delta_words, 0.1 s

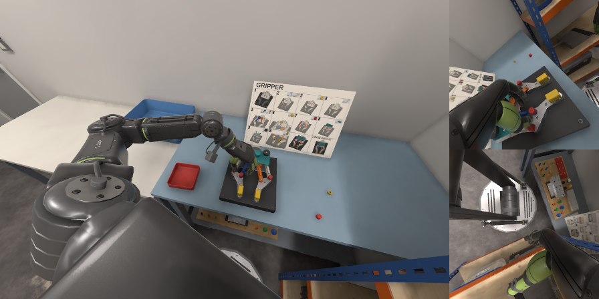R 201 669 -231, 18 76 -63, -23 65 72, 96, tips 15 -12 123, 21 106 124, 4 106 125, -13 107 122, -28 104 102. L 66 482 314, 1 100 0, -98 1 18, 25, tips 15 -27 124, 24 -67 125, 6 -67 125, -10 -40 66, -21 -39 60. Base. Head 33 49. Camera 1425, 0 76 65, 100 0 0

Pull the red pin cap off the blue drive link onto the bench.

R right 0 tipaway 0 L down 3 tipaway 0 open 1t500500500i500500500m500500500r500500500l500499500 B500500500 E500500
